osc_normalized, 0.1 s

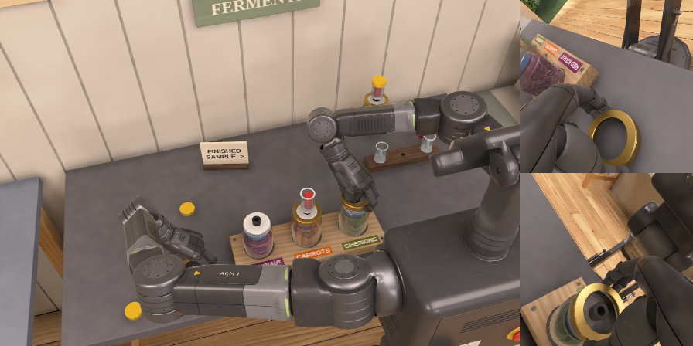R 363 55 152, 2 -4 -100, -87 -50 0, 66, tips 15 5 124, 24 87 125, 6 86 125, -10 42 56, -22 41 51. L 352 493 17, 0 0 -100, 38 92 0, 67, tips 15 -7 124, 24 -88 125, 6 -89 125, -10 -42 56, -22 -42 51. Base. Camera -351 427 1134, 65 -12 -75, -24 -97 -5

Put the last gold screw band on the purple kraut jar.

[-0.001, -0.003, -0.013, 0.000, 0.000, 0.000, -0.07, 0.000, 0.000, 0.000, 0.000, 0.000, 0.000, 0.000, 0.000, 0.000, 0.000, 0.000, 0.000, 0.000, 0.000, 0.000, 0.000, 0.000, 0.000, 0.000, 0.000, 0.000, -0.08, 0.000, 0.000, 0.000, 0.000, 0.000, 0.000, 0.000, 0.000, 0.000, 0.000, 0.000, 0.000, 0.000, 0.000, 0.000, 0.000, 0.000, 0.000]
